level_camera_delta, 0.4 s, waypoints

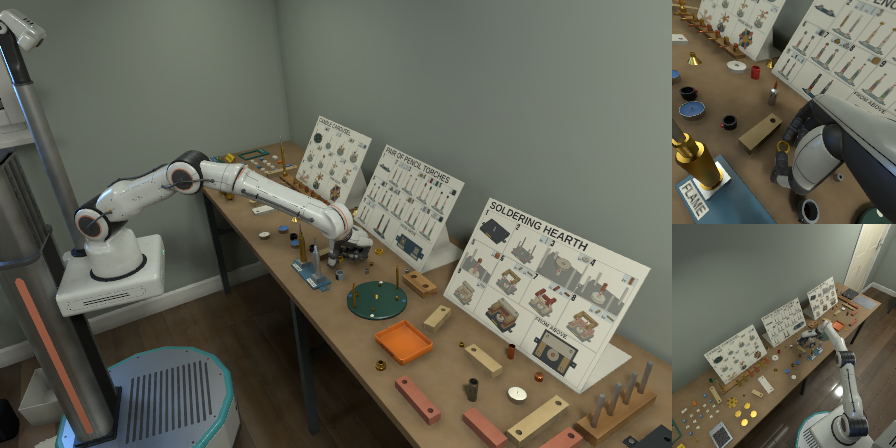R -40 829 1278, -24 95 18, 61 0 79, 9, tips 25 44 154, 25 87 156, 9 62 105, -14 57 93, -30 56 84. Base. Camera 827, -3 48 88, 100 7 0

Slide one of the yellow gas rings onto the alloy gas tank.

R500466500500499499497t500502499i500497499m500500492r500500494l501501495 B500500500
